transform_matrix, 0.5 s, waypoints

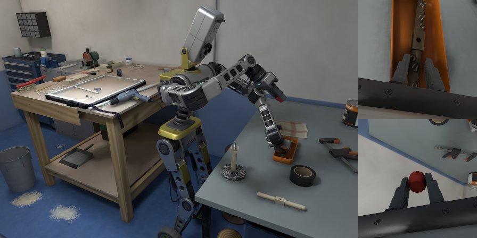R 526 -55 448, 68 28 -68, -66 64 -39, 31. L 515 240 30, 16 66 -73, 99 -12 11, 28. Base. Camera 794 -1154 845, -54 73 -42, 81 58 -3
right matrix: -0.328 -0.659 0.677 0.526 -0.711 0.644 0.283 -0.055 -0.623 -0.388 -0.680 0.448; gripper: 0.031
left matrix: 0.010 0.986 0.165 0.515 0.738 -0.119 0.664 0.240 0.674 0.115 -0.729 0.030; gripper: 0.028
base: 0.000 0.000 0.000

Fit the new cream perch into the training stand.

right matrix: -0.328 -0.659 0.677 0.526 -0.711 0.644 0.283 -0.055 -0.623 -0.388 -0.679 0.448; gripper: 0.000
left matrix: 0.098 0.971 0.218 0.512 0.727 -0.220 0.651 0.222 0.680 0.094 -0.727 0.096
